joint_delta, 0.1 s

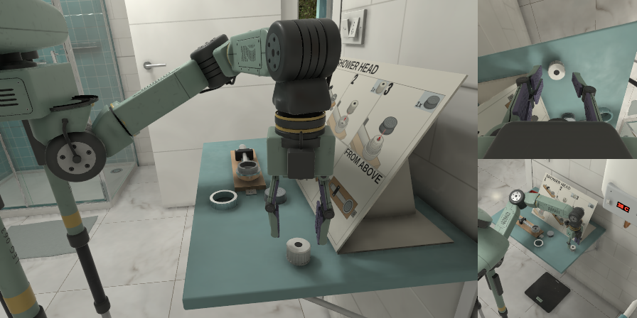R joints -17 115 83 99 65 92 -157, 614 -292 61, 0 0 -100, -95 30 0, 54. Torso joints 526. Camera 483 -644 327, 13 92 -38, 98 -17 -6

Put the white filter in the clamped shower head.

R499496505504505494500500
